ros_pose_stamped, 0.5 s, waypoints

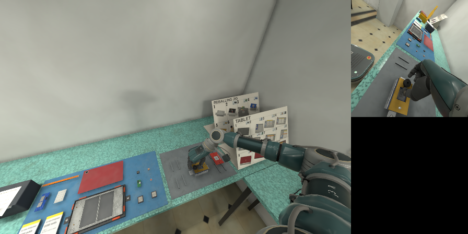R 420 -263 54, -1 3 -100, 13 99 2, 19, tips 15 23 124, 15 71 125, 6 43 74, -10 40 66, -21 39 60. Base. Camera 133 -38 652, 75 -29 -60, -37 -93 0
pose: {position: {x: 0.4197, y: -0.2629, z: 0.0541}, orientation: {x: -0.064, y: -0.998, z: -0.012, w: 0.005}}
gripper: {position: 0.0195}
thumb: {thumb_x: 0.0151, thumb_y: 0.0226, thumb_z: 0.1243}
index: {index_x: 0.0150, index_y: 0.0710, index_z: 0.1251}
middle: {middle_x: 0.0065, middle_y: 0.0432, middle_z: 0.0742}
ring: {ring_x: -0.0099, ring_y: 0.0402, ring_z: 0.0657}
little: {little_x: -0.0211, little_y: 0.0392, little_z: 0.0597}
base: {forward: 0.0000, left: 0.0000, turn_left: 0.000}

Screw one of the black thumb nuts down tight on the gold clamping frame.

pose: {position: {x: 0.4199, y: -0.2648, z: 0.0540}, orientation: {x: 0.426, y: -0.905, z: -0.010, w: 0.004}}
gripper: {position: 0.0194}
thumb: {thumb_x: 0.0147, thumb_y: 0.0220, thumb_z: 0.1242}
index: {index_x: 0.0154, index_y: 0.0713, index_z: 0.1250}
middle: {middle_x: 0.0057, middle_y: 0.0440, middle_z: 0.0738}
ring: {ring_x: -0.0099, ring_y: 0.0398, ring_z: 0.0654}
little: {little_x: -0.0208, little_y: 0.0392, little_z: 0.0599}
base: {forward: 0.0000, left: -0.0001, turn_left: 0.000}
